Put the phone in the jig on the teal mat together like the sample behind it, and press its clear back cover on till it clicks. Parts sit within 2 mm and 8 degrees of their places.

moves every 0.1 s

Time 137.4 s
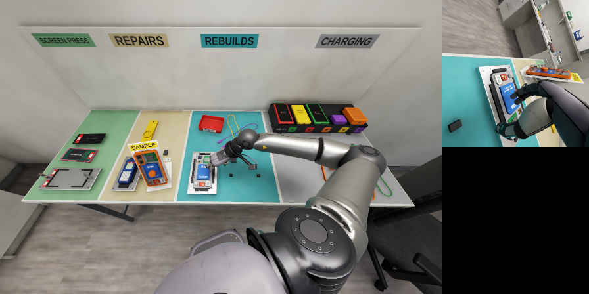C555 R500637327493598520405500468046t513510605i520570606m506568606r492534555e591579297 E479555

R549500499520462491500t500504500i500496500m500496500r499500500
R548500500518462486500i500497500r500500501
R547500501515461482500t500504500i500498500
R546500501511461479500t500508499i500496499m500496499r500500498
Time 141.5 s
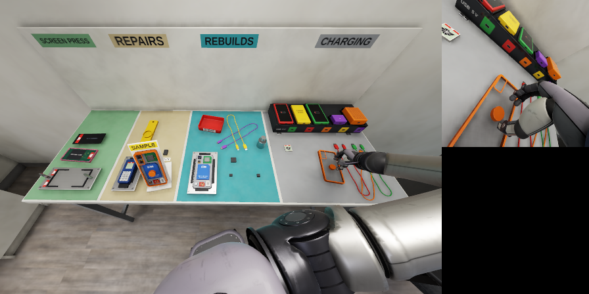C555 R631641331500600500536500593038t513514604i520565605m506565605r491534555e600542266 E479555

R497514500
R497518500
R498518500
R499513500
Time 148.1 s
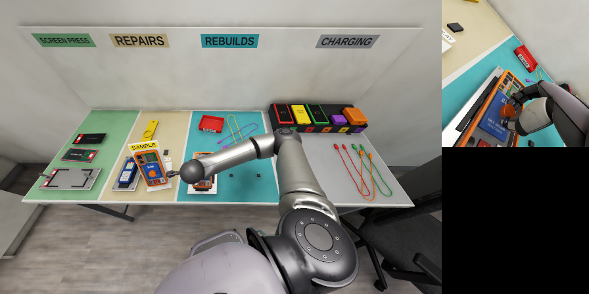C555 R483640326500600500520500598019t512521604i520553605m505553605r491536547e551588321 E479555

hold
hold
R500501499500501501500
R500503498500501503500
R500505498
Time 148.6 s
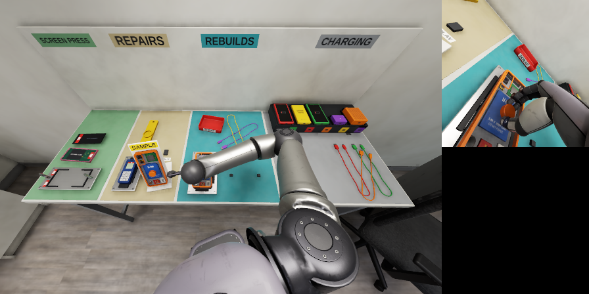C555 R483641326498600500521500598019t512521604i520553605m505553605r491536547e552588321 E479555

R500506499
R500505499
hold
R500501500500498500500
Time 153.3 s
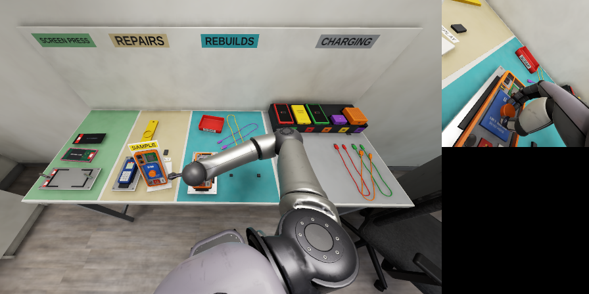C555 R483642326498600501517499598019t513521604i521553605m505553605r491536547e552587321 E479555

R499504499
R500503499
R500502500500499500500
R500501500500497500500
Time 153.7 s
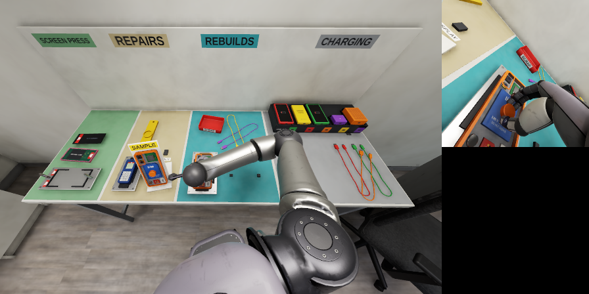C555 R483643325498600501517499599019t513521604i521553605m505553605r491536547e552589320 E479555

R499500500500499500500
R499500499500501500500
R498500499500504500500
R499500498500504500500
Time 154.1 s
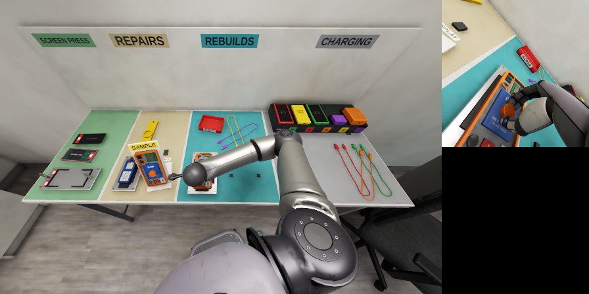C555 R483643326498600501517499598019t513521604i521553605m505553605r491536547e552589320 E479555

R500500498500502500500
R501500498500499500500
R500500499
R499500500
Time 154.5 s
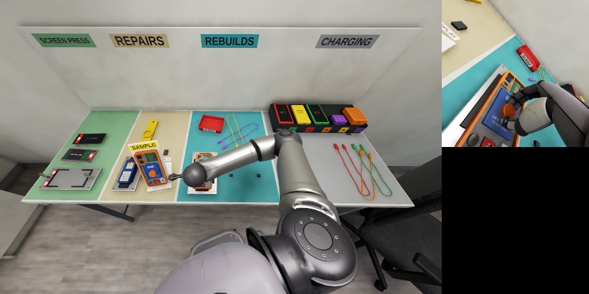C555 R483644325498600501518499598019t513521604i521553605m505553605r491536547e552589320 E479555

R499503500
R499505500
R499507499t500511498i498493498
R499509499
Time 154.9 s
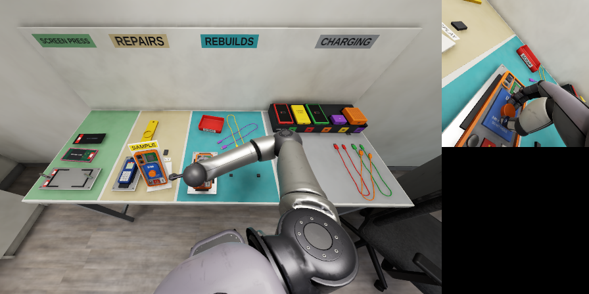C555 R483644326498600502518499598019t513522604i520553605m505553605r491536547e552589321 E479555

R499511499
R499512499
hold
hold
R499508499
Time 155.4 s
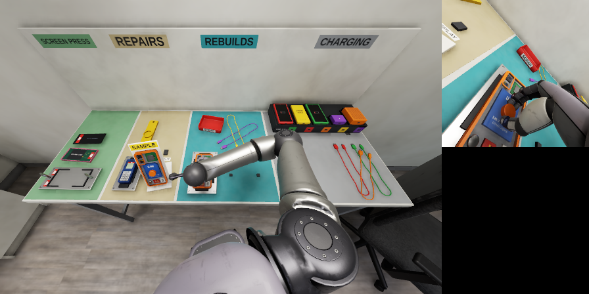C555 R482644327497600501518499598019t513522604i520554605m505553605r491536547e552589321 E479555

R499504499
R499501499
R499498498
R499497498
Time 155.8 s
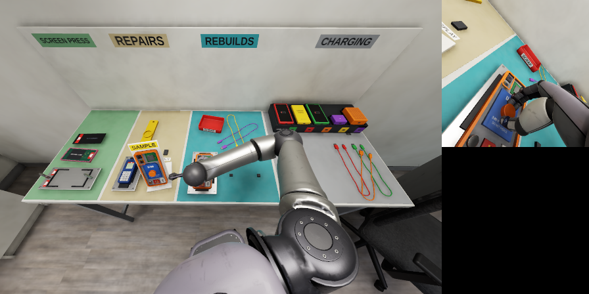C555 R483644326498600501518500598019t513522604i520553605m505553605r491536547e552589320 E479555

R499496498
hold
hold
Rt501512497i500495498m500494498
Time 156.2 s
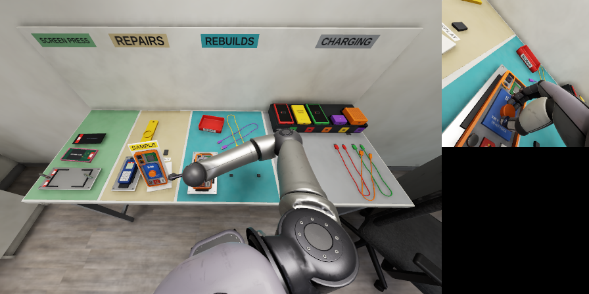C555 R483643325498600501518499598019t513521605i520553605m505553605r491536547e552588320 E479555

hold
hold
R500498501
R500497501499500500500
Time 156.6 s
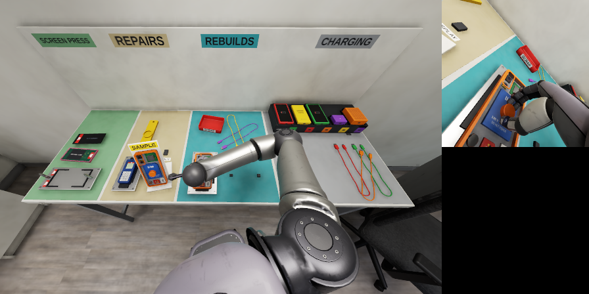C555 R483643325498600501518499598019t513521605i521553605m506553605r491536547e552588320 E479555

R500499501
R500501500499501500500
hold
R499502499
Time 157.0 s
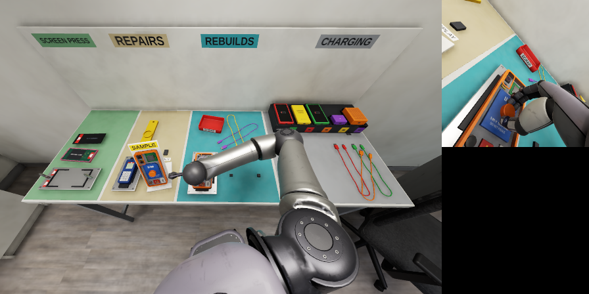C555 R483643326498600500518500598019t513521605i521553605m506553605r491536547e552588320 E479555

R499502499500499500500
R500501500500498500500
R500501500
R499500500500501500500
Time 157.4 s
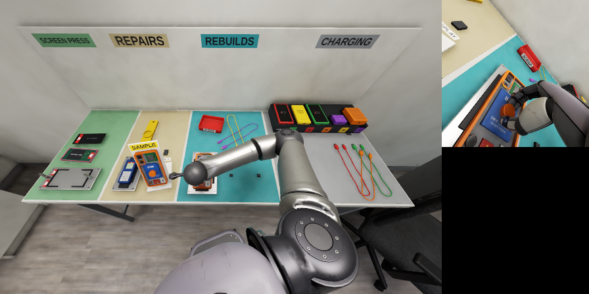C555 R483644326498600500517501599019t513521605i521553605m506553605r491536547e553588320 E479555

R498500499500502500500
R498500498500503500500
R499500498500501500500
R500500498500499500500
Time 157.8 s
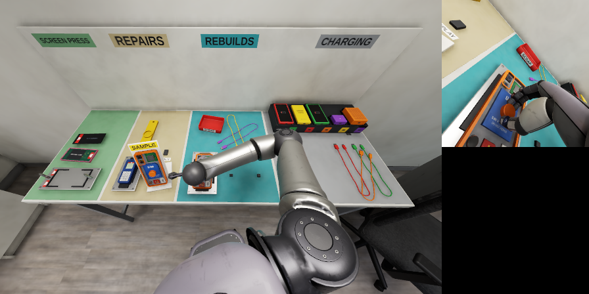C555 R483644326498600500519501598019t513521605i521553605m506553605r491536547e552588320 E479555

R500500499
R500501499
R499503500
R499506499e500507498
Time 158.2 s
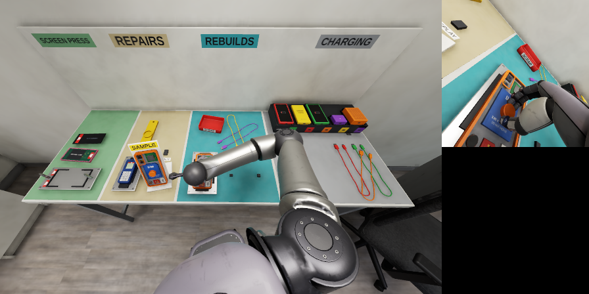C555 R483644326498600500518501598019t513521605i521553605m506553605r491536547e552588321 E479555

R499508499
R500510499
R499512500
R499513500
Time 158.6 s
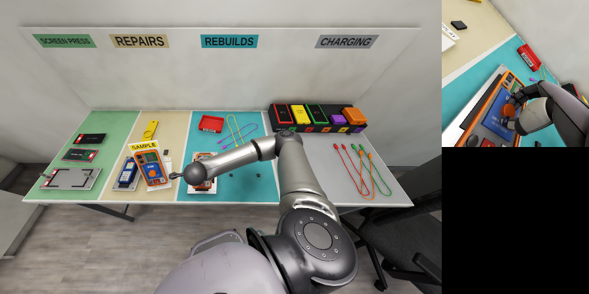C555 R483644326497600500518500598019t513521604i521553605m506553605r491536547e552590321 E479555

hold
hold
R499514499
R499515499
R499516499
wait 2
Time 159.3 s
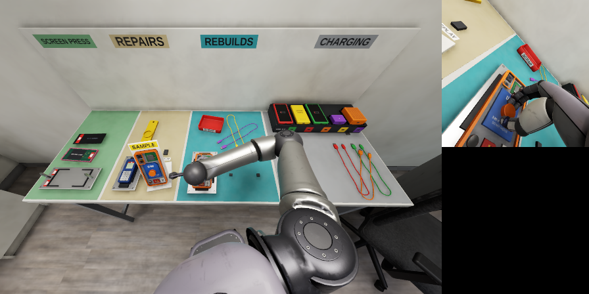C555 R482644327497600500518500598019t513521604i520553605m505553605r491536547e552590321 E479555

R499512499
R499507499
R499504499
R499501499
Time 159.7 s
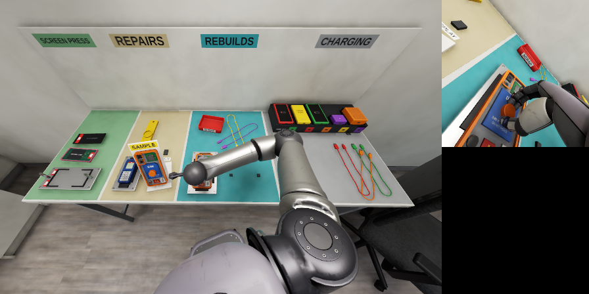C555 R483644326497600500518501598019t513521604i520553605m505553605r491536547e552589321 E479555

R499499499
R499498499
hold
hold
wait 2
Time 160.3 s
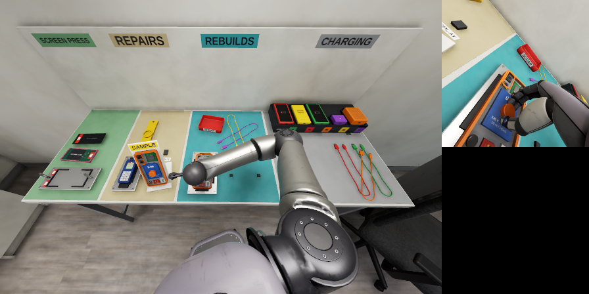C555 R483644326498600500518501598019t513521604i521553605m506553605r491536547e552589320 E479555

R500500499
R500501499
hold
R500501500
R500502500
R501502500
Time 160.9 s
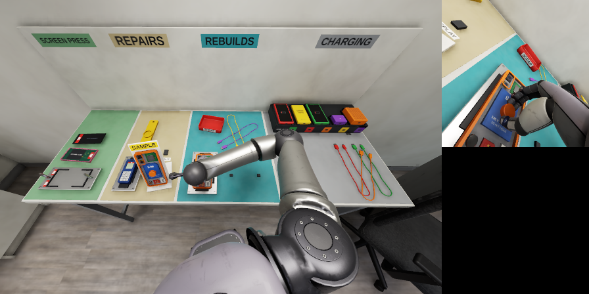C555 R483644326498600500518501598019t513521604i521553605m506553605r491536547e553589320 E479555

hold
hold
R500503500
R500503499
R500504499
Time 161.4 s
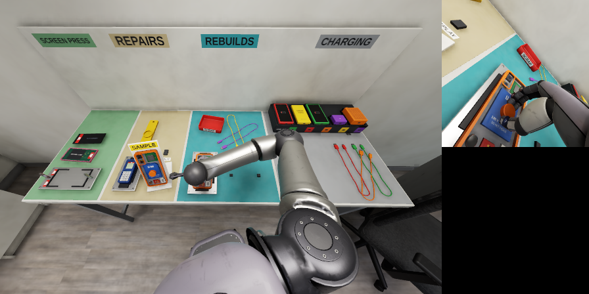C555 R483644326498600500518500598019t513521604i521553605m506553605r491536547e553589320 E479555

R500506499
R500509499
R500511499
R500513499
R500515499
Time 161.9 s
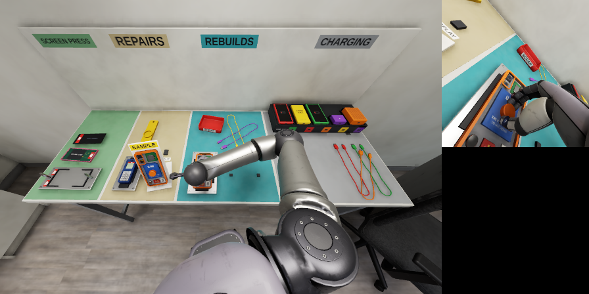C555 R483645327497600501518500598019t513521604i521553605m506553605r491536547e553589321 E479555

R500515500
R500515500
hold
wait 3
R500511499
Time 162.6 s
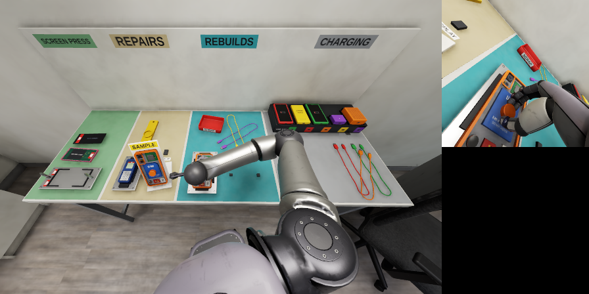C555 R483645327497600500518500598019t513521604i520553605m506553604r491536547e552589321 E479555

R500507499
R500504499
R500500499
R500499499
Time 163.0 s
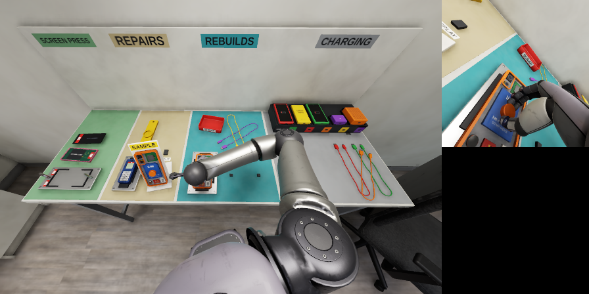C555 R483644326497600500518501598019t513521604i521553605m506553605r491536547e553589321 E479555

R500498499
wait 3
R499498500
hold
R499500500
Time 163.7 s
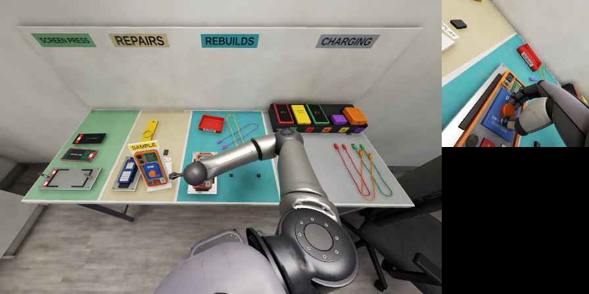C555 R483644326498600500518501598019t513521604i521553605m506553605r491536547e553588320 E479555

R499501499t500509498i499496499m499495498
Rt500503500i500499500m500498500
Rt500499500i500501500m500501500
Rt500498500i500502500m500502500
Rt500497500i500503500m500504500
Rt500496500i500504500m500505500
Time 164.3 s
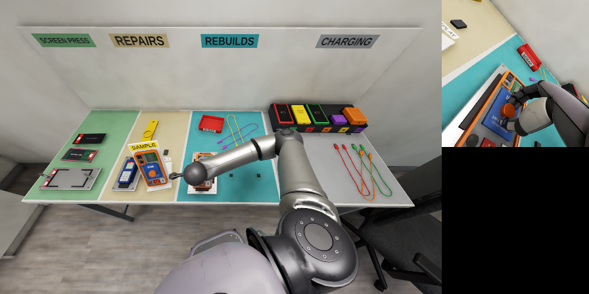C555 R483644326498600500518501598024t513519605i521556605m505555605r491536547e552588320 E479555

Rt500492500i500509500m500513500r500499504
Ri499510500m500513500
Rt500496500i499510500m500512500r500499504
Rt499500500i499505500m500508500r500499505
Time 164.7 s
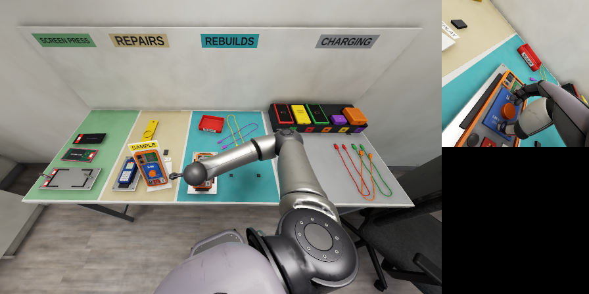C555 R483644326498600500518501598042t513512605i520566605m505567605r492535551e552588321 E479555

Ri500501500
Ri500498500m500502500r500500503
R500499500t500502500i500499500m500503500r500500502e502503499
R500493500t500506499i500498500m500498500r500500501
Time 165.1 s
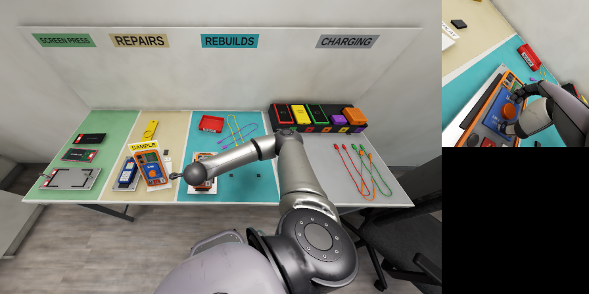C555 R483644326498600500518501598043t512513605i520567605m505571605r492534555e553589320 E479555

R500486499501501500500t501508499i500497500m500496500r500500499
R500475499503504502500t500503499i500500501m500497500
R500467498506508505500t500493500i500505500m500502500r500500499e497480505
R501459498511514509500t500486501i500509500m500506501r500500501e494472507
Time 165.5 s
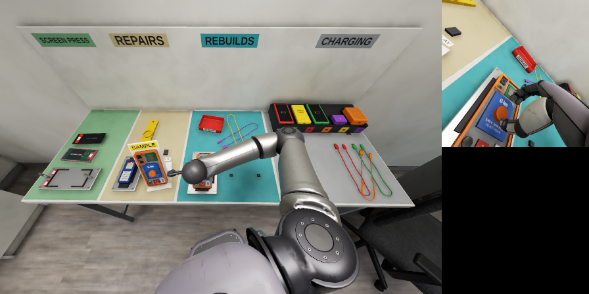C555 R483637326496600503522498598038t513517604i520567606m505569605r492534554e553586321 E479555

R502455497515519513500t500487501e489467507
R503453496517523516500e489467507
R504453496517523518500m500501500e488460506
R506457496514520517500e489456502
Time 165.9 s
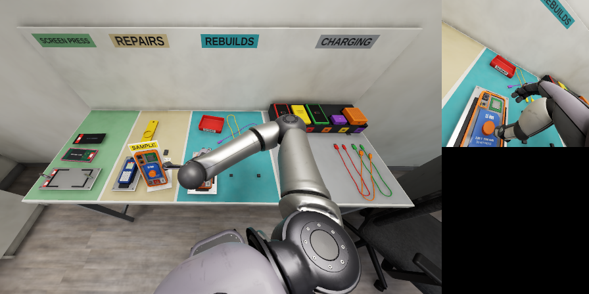C555 R484622326482596523546487588057t513505605i520574605m505574606r492534555e549575323 E479555

R507463497512516514500e494456501
R506475498507511509500e497469499
hold
hold
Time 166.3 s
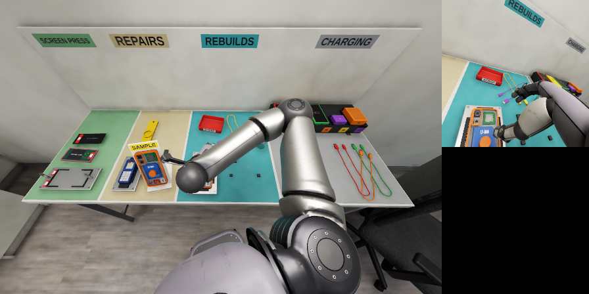C555 R486612326474590536560485579057t513504605i520574605m505574605r492534555e548563324 E479555

hold
hold
hold
hold
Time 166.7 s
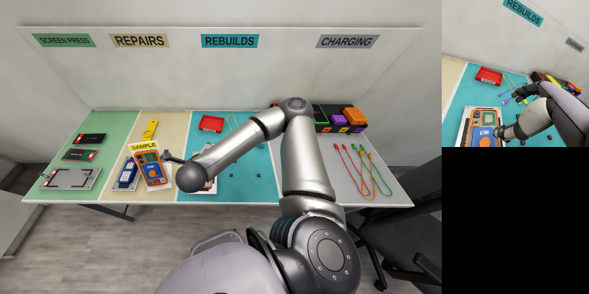C555 R486612326475590536560485578057t513504605i520574605m505574605r492534555e548563323 E479555

hold
hold
hold
hold
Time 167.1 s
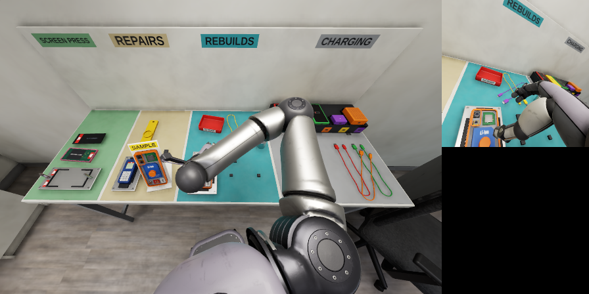C555 R486612326475590536560485578057t513504605i520574605m505574605r492534555e548563323 E479555

done
